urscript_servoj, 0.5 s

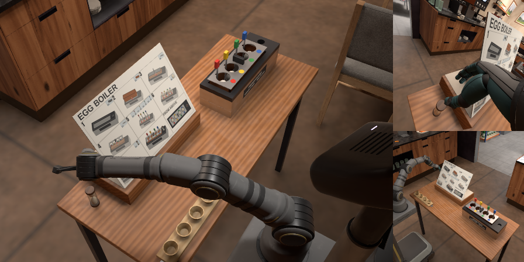R joints -25 47 -5 58 -37 55 105, 667 147 202, 31 18 -93, 52 -86 0, 46, tips 12 10 105, 17 69 106, 3 69 105. Torso joints 547. Base. Camera 9 522 1180, 35 -54 -77, -84 -54 -1
servoj([-0.4303, 0.8244, -0.0858, 1.0112, -0.6518, 0.9598, 1.8260])
rq_move(109)
set_thumb([0.012, 0.010, 0.105])
set_index([0.017, 0.069, 0.106])
set_middle([0.003, 0.069, 0.105])
set_torso([0.547])
set_base([0.000, 0.000, 0.0000])

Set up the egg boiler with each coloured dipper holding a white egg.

servoj([-0.4589, 0.9507, -0.1151, 1.0849, -0.7325, 0.8105, 2.0240])
rq_move(108)
